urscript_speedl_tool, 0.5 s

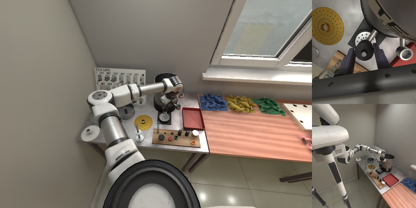R 65 588 512, -16 97 17, 73 0 68, 39. Base. Camera 743, 0 74 67, 100 0 0

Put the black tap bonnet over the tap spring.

speedl(in_tool([-0.002, 0.002, -0.001, -0.43, 0.01, 1.77]), a=5)
rq_move(175)
set_base([0.000, 0.000, 0.000])
